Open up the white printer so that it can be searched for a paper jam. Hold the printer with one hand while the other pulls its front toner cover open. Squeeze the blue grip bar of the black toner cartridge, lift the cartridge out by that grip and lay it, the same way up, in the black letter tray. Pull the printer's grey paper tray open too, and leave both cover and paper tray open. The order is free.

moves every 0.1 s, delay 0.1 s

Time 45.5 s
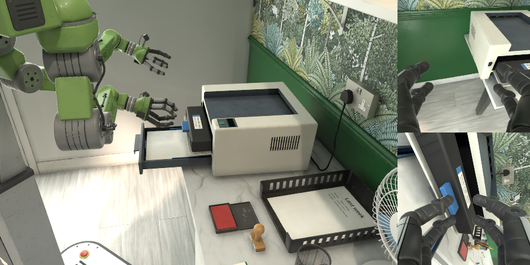C531 R469656534595531500531406487028t518478647i518522647m482522647r482479646e420622458 L456625612588547498498500400100t518558647i518442647m482443647r482558647e367614546

R498521503485496500500 L493482536500500508500
R503515501490497500500 L495486525500500506500
R503508500495499501500 L498492513
L499496504
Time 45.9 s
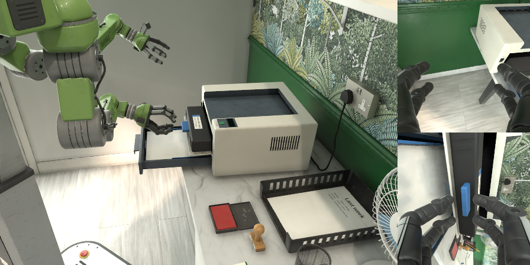C531 R469663535595530499530405503028t518478647i518522647m482522647r482479646e419623462 L454619624584553497497499400100t518558647i518442647m482443647r482558647e369602556

R500499499
hold
hold
hold
R501499499 L501499498
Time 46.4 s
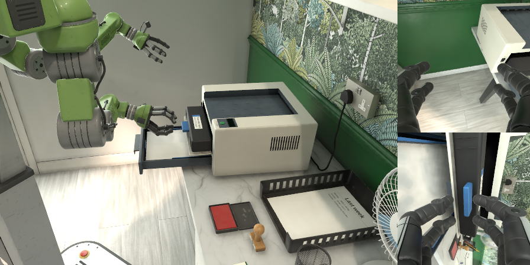C531 R469663535595531499531405503028t518478647i518522647m482522647r482479646e419623462 L453619624584554498497500400100t518558647i518442647m482443647r482558647e369602556

L501499497
hold
hold
hold
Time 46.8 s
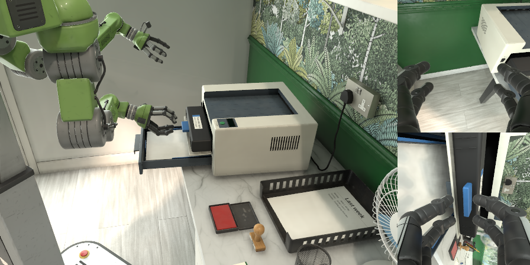C531 R469663535595531499531405503028t518478647i518522647m482522647r482479646e420623462 L454619623584554498497500400100t518558647i518442647m482443647r482558647e369602556

R505500499500500498500 L500499499
R510502498500500496500
R514503498500500495500
R515503497501500495500
R514503498501500496500
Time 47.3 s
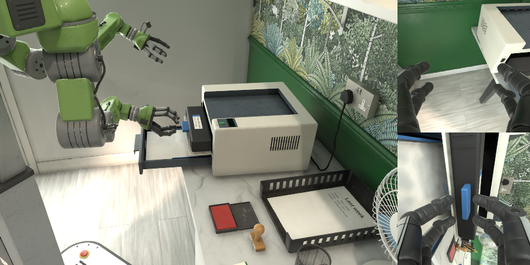C531 R474663535597526498526403503028t518478647i518522647m482522647r482479646e420624462 L454619623584554498497500400100t518558647i518442647m482443647r482558647e369602556

R512503498500500496500
R511502499500500496500
R510501498
R508501499501499498500
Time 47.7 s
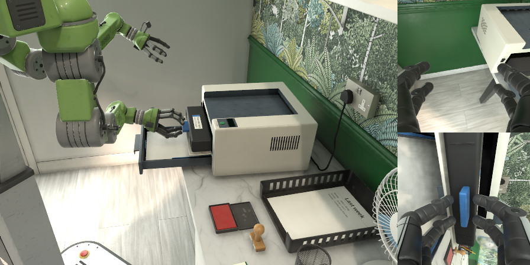C531 R479665534598520498520402503028t518478647i518522647m482522647r482479646e421625463 L454619623584554498497500400100t518558647i518442647m482443647r482558647e369602556

R506500499
R503500499500500499500
hold
hold
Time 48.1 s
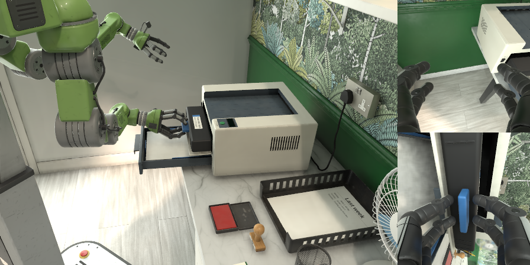C531 R481665534598519499519402502027t518478647i518521646m482522647r482479646e422626463 L454619623584554498497500400100t518558647i518442647m482443647r482558647e369602556

hold
Rt500506500i500495500m500495500r500504500
hold
Rt500506500m500495500r500504500
Rt500506500i500495500m500495500r500504500
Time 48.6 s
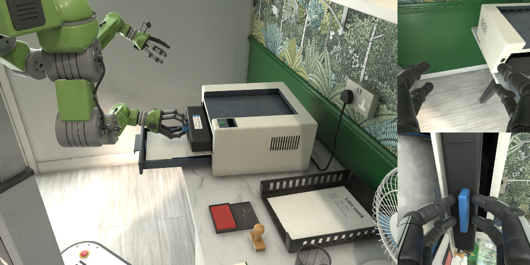C531 R481665535598519499519402502019t518483647i518518646m482518647r482482646e422626463 L454619623584554498497500400100t518558647i518442647m482443647r482558647e369602556

Rt500506500i500495500m500495500r500504500
Rt500506500i500495500m500495500r500504500
Rt500506500i500495500m500495500r500504501
Rt500501500i500500499m500499500r500504501
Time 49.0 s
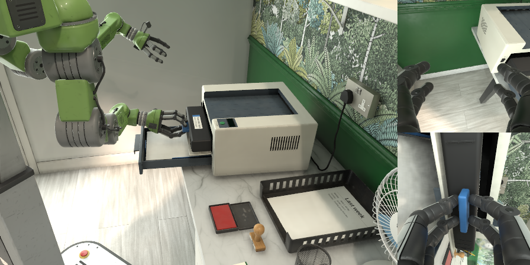C531 R481665535598519499519402502010t518488648i518514647m482513647r482486646e422626463 L454619623584554498497500400100t518558647i518442647m482443647r482558647e369602556

Rt500500499i500500499r500505500
Rt500508497i500491497m500491497r500507497
Rt500518492i500478491m500478490r500519490
Rt500525487i500467482m500467481r500529482
Rt500526485i500466480m500466479r500532480
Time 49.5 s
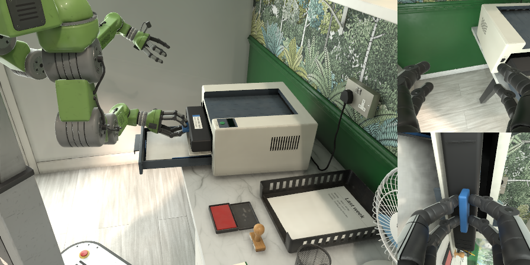C531 R481665535598519499519402503006t518490647i518512646m482511646r482489646e422626463 L454619623584554498497500400100t518558647i518442647m482443647r482558647e369602556

Rr500531481
Rt500525486i500467481m500467480
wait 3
R499498498
R497497498
R496494498
R495491499
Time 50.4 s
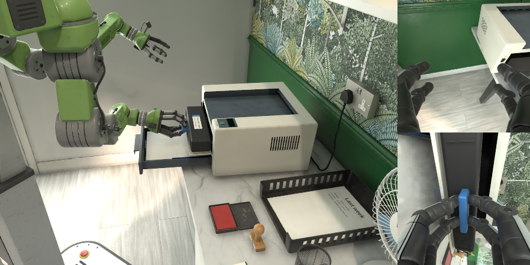C531 R480664534598519499519402503005t518490647i518512646m482511646r482489646e422625462 L454620624584554498497500400100t518558647i518442647m482443647r482558647e369602556

R493489499
R492487498
R491483498
R490480498
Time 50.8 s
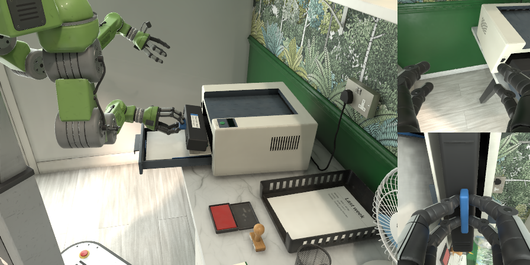C531 R478660534598519499519402503005t518491647i518512647m482512647r482491645e421624461 L454620623584554498497500400100t518558647i518442647m482443647r482558647e369602556

R490477499i500466479r500528484
R491474498
R493473499t500522488m500465478r500526486
R495477498
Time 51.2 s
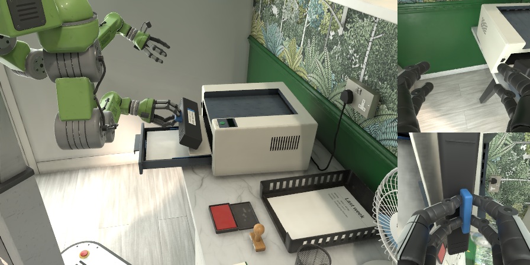C531 R473650534598520499520402503005t518493645i518514648m482513648r482492644e420621459 L454620623584554498497500400100t518558647i518442647m482443647r482558647e369602556

R498483498
Rt500521489i500464478m500464477
hold
hold
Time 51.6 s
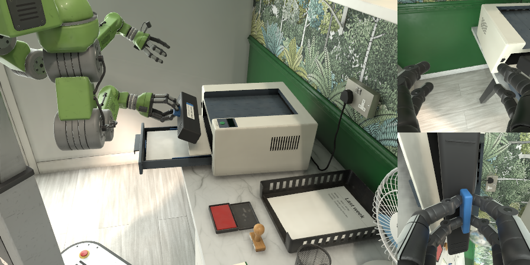C531 R473646533598520499520402503005t519493645i518514648m482513648r482492644e420620459 L454620623584554498497500400100t518558647i518442647m482443647r482558647e369602556

R499498499
R498492499500500498500
R496483500i500463477r500525487
R492472502501500497500
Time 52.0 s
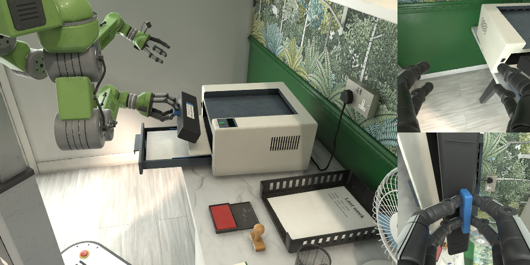C531 R472643534598519499519402503005t519493645i518514648m482513648r482492644e420619459 L454620624584554498497500400100t518558647i518442647m482443647r482558647e369602556

R487463505501499496500
R490458509501497494500
R501458513501495492500
R516464513501494490500t500520490m500463476r500524488
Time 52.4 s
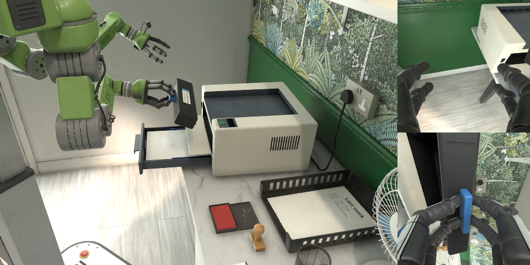C531 R470628538599513503513401502005t519493645i518514648m482513648r482492644e419616460 L454619623584554498497500400100t518558647i518442647m482443647r482558647e369602556

R530472510501494491500
R540479506501493492500
R545483504502493493500
R545487501502493493500
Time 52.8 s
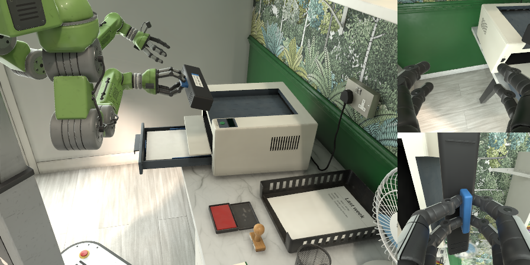C531 R484619542599504512503400501005t519493645i518514648m482513648r482491644e423617457 L454620624584554498497500400100t518558647i518442647m482443647r482558647e369602556

R546488499502493493500i500463476m500463475r500524489
R546489497502493494500e509501491
R546490496502493494500e508500493 Le501500502
R546491494502493494500
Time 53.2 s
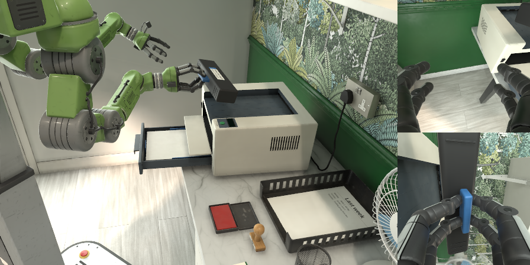C531 R503614543598496521496400499005t519493645i518514648m482513648r482491644e426617454 L454619623584554498497500400100t518558647i518442647m482443647r482558647e369602556

R546493492502493494500i500462475m500462474
R546492490502494495500
R546493487502494495500
R545493484503493495500
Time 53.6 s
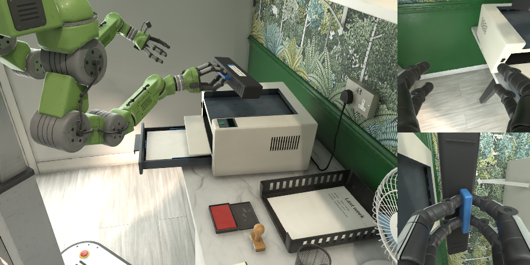C531 R523612540595490529490401497005t519493645i518514648m482513648r482491644e429618452 L454620623584554498497500400100t518558647i518442647m482443647r482558647e369602556

R544494481503493495500
R543495478503493496500t500519491r500523490
R543494476502493496500
R541495473502494496500
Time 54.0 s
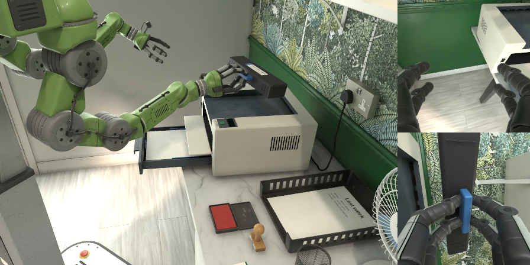C531 R541610533591484538486401493005t519492646i518514648m482512647r482491644e433620450 L454620623584554498497500400100t518558647i518442647m482443647r482558647e369602556

R539496471503494497500i500462474
R537497468503494497500
R536497465502493497500
R533498463502494498500
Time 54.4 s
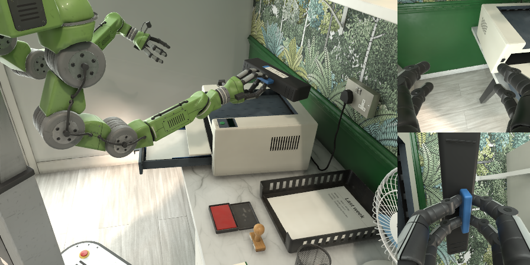C531 R556610522586480546483402490005t519492646i518514648m482512647r482491645e438626449 L454620623584554498497500400100t518558647i518442647m482443647r482558647e369602556

R530499461502494499500
R527499460501494499500e518519494
R525499458500493499500e518511492 Le501498502
R521499457500493500500
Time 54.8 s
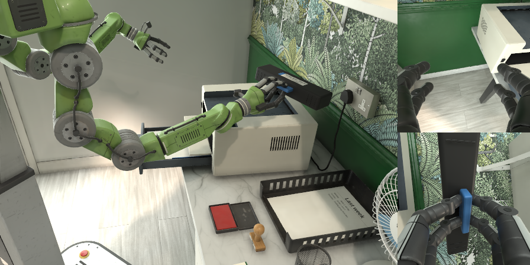C531 R569612507582480554485402488005t519492646i518514648m482512647r482491645e445633446 L454620623584554498497500400100t518558647i518442647m482443647r482558647e369602556

R518501454499493501500
R515501454498494502500
R514501454498494502500t500519491i500461473m500462472r500523490
R512500454497493503500
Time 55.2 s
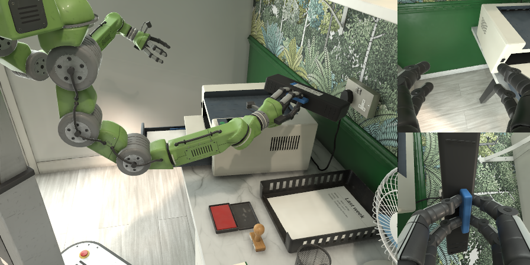C531 R576614488576485563489401490005t519492646i518514648m482512647r482491645e452633441 L454619623584554498497500400100t518558647i518442647m482443647r482558647e369602556

R510499453496493504500
R509497452494493505500
R509495453493493505500
R509492454492492505500
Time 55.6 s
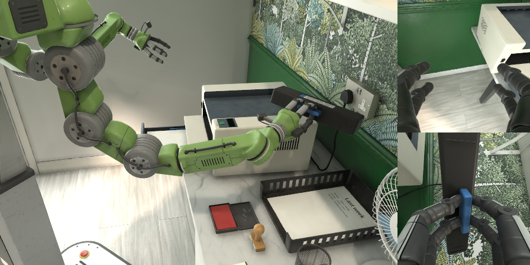C531 R581614469570496571497400498005t519492646i518514648m482512647r482491645e461628433 L454619623584554498497500400100t518558647i518442647m482443647r482558647e369602556

R510489454491492506500
R511485455491492507500t499518492i500461472m500462473r500522491
R512483455489492507500
R512482455488491507500
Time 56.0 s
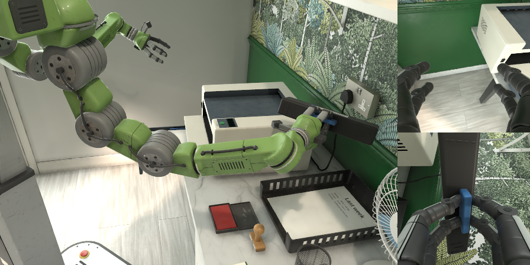C531 R586611451560514579507401512005t518492646i518513647m482512647r482490645e475616423 L454619623584554498497500400100t518558647i518442647m482443647r482558647e369602556

R513482456487490507500
R511485461488491506500
R508489471491492504500
R504493482495495502500
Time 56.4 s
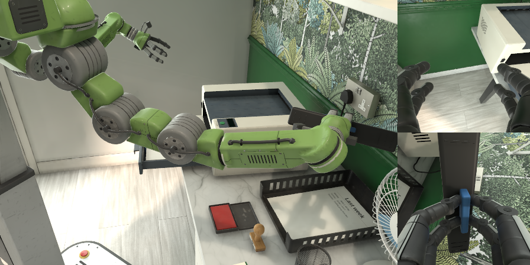C531 R591607435547532582512405529005t518491647i518512647m482511647r482489646e489597412 L454619623584554498497500400100t518558647i518442647m482443647r482558647e369602556

R501494492498498500500t500520490r500524489
hold
hold
hold
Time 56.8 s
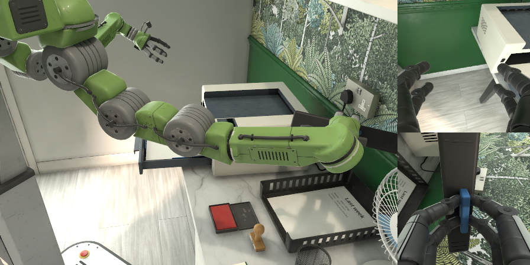C531 R592606434545534582512406532005t518491647i518512647m482511647r482489646e491593410 L454620623584554498497500400100t518558647i518442647m482443647r482558647e369602556

hold
hold
R496496500
hold
R496496500
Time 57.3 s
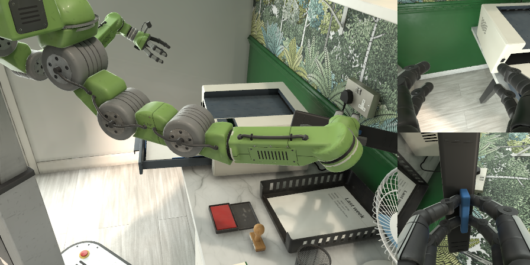C531 R591606434546534582512406532005t518491647i518512647m482511647r482489646e491593411 L454619623584554498497500400100t518558647i518442647m482443647r482558647e369602556

hold
hold
Re501497500 Le501500500
R497499500 L498501499
R497504500e501506500 L498506499e501507500
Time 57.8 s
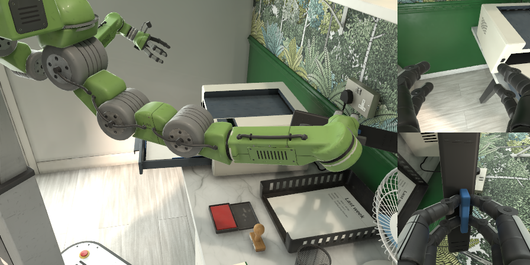C531 R591606434546534582512406532005t518491647i518512647m482511647r482489646e491593411 L454620623584554498497500400100t518558647i518442647m482443647r482558647e369602556

R497511500e502514500 L498514500e501514501
R498518499e503522499 L498521500e502521501
R498522500e502526499 L498524500e502525501
R498527500e502528500 L498529499e501528500
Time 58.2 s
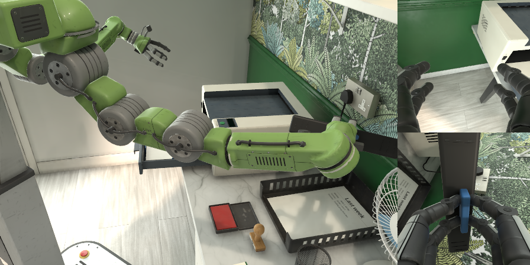C531 R591611434546534582512406532005t518491647i518512647m482511647r482489646e491598411 L454625623584554498497500400100t518558647i518442647m482443647r482558647e369608556

R497529500t500520491i500461472m500463472r500524490e501527500 L498531499e501527500
R497525499e501525500 L498527499e501524500
R497520499e502523500 L498522500e501522501
R498519499e502523500 L498522500e501522501
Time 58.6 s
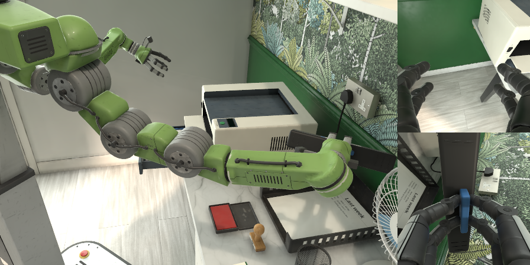C531 R591625434546534582512406532005t519491647i518512647m482510647r482489646e491612411 L454638623584554498497500400100t518558647i518442647m482443647r482558647e369621556

R498520500e502523500 L498522500e501522501
R498519500i500463472m500464473r500526488e502522500 L498521499e501522500
R498518500e502521500 L498520499e501521500
R497519499e501521500 L498521499e501521500
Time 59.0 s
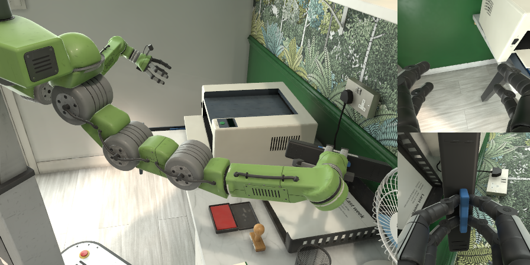C531 R591634434546534582512406532005t519490647i518512647m482510646r482488646e491621411 L454648623584554498497500400100t518558647i518442647m482443647r482558647e369631556

R497518499e501521500 L498520500e501520501
R497516500e502521500 L498518500e502520501
R498511500e502518500 L498513500e502517502
R498504500e502511500 L498506500e502510501
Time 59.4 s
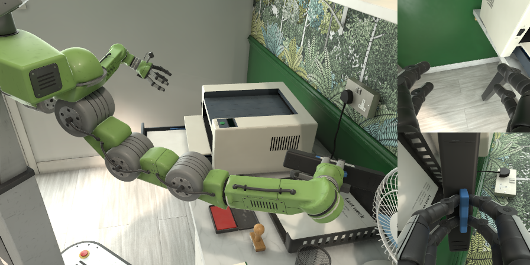C531 R591642434546534582512406532005t519490647i518511647m482510646r482488646e491630411 L454656623584554498497500400100t518558647i518442647m482443647r482558647e369639556

hold
hold
L498500499
hold
